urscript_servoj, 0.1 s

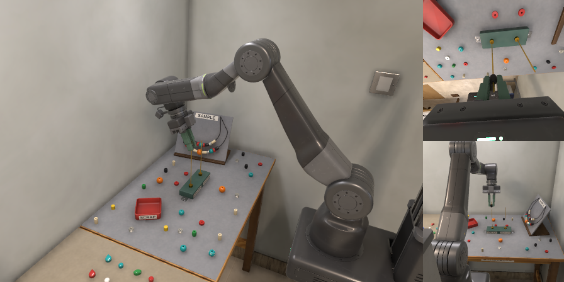R joints 3 51 57 -1 97 -3, 594 -102 208, -42 0 -91, 0 -100 0, 14. Torso joints 443. Base. Camera 162 775 748, 33 -82 -47, -91 -40 5
servoj([0.0580, 0.8973, 0.9910, -0.0236, 1.6897, -0.0605])
rq_move(221)
set_torso([0.443])
set_base([0.000, 0.000, 0.0000])

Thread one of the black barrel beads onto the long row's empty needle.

servoj([0.0575, 0.9479, 1.0311, -0.0233, 1.5975, -0.0581])
rq_move(230)
set_base([0.000, 0.000, 0.0001])
